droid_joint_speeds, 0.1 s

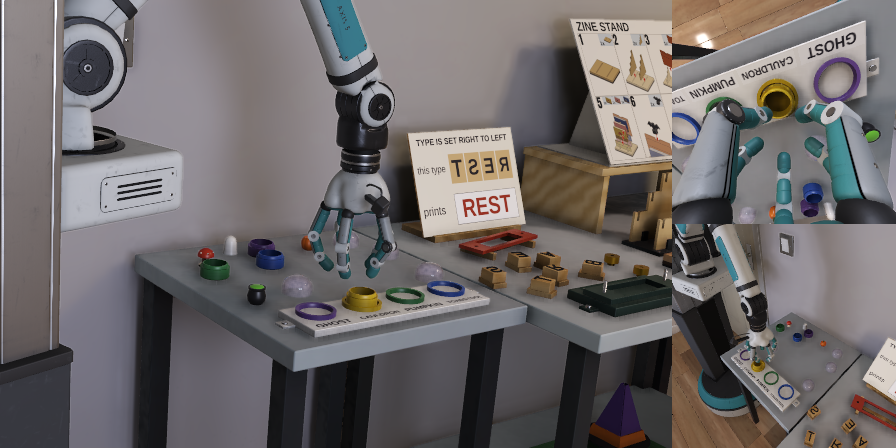R joints 17 34 117 0 29 -110, 503 -137 919, 0 0 -100, -6 100 0, 55, tips 0 -36 147, 33 -11 146, 21 29 146, -21 29 147, -33 -11 146. Torso joints 766. Base. Camera -825 -1129 1427, 76 59 -26, 63 -77 8

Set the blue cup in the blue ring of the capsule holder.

[-0.54, -0.07, 0.00, -0.05, 0.05, 1.20, 0.65, 0.000, 0.000, 0.000, 0.000, 0.000, 0.000, 0.000, 0.000, 0.000, 0.000, 0.000, 0.000, 0.000, 0.000, 0.000, 0.000, 0.000, 0.000, 0.00]
